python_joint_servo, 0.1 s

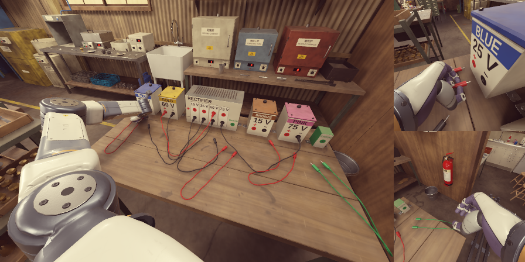R joints 113 66 -89 126 -115 95 -58, 526 -288 302, 42 28 -86, 55 -84 0, 22, tips 15 29 124, 21 65 126, 4 65 125, -12 66 122, -28 68 109. L joints 75 80 -101 70 -136 58 -40, 486 772 3, 46 20 -86, 40 -92 1, 1, tips 18 -34 106, 19 -56 108, 6 -44 71, -10 -40 63, -21 -40 56. Torso joints 664. Base. Head 39 41. Camera 117 53 543, 59 47 -66, 62 -78 0
right.servo_j([1.979, 1.157, -1.549, 2.194, -2.008, 1.655, -1.020])
right.gripper.move(0.022)
right.move_thumb(0.015, 0.029, 0.124)
right.move_index(0.021, 0.065, 0.126)
right.move_middle(0.004, 0.065, 0.125)
right.move_ring(-0.012, 0.066, 0.122)
right.move_little(-0.028, 0.068, 0.109)
left.servo_j([1.301, 1.397, -1.760, 1.222, -2.370, 1.004, -0.706])
left.gripper.move(0.001)
left.move_thumb(0.018, -0.034, 0.106)
left.move_index(0.019, -0.056, 0.108)
left.move_middle(0.006, -0.044, 0.071)
left.move_ring(-0.010, -0.040, 0.063)
left.move_little(-0.021, -0.040, 0.056)
torso.move(0.664)
base.move(0.000, 0.000, 0.000)
head.move(0.674, 0.719)

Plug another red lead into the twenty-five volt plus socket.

right.servo_j([1.978, 1.158, -1.549, 2.193, -2.008, 1.653, -1.021])
right.gripper.move(0.021)
right.move_thumb(0.015, 0.028, 0.124)
right.move_little(-0.027, 0.068, 0.109)
left.servo_j([1.348, 1.461, -1.719, 1.370, -2.368, 1.107, -0.710])
left.gripper.move(0.000)
left.move_thumb(0.019, -0.043, 0.102)
left.move_index(0.020, -0.047, 0.103)
left.move_middle(0.006, -0.044, 0.069)
left.move_ring(-0.010, -0.040, 0.061)
left.move_little(-0.021, -0.040, 0.054)
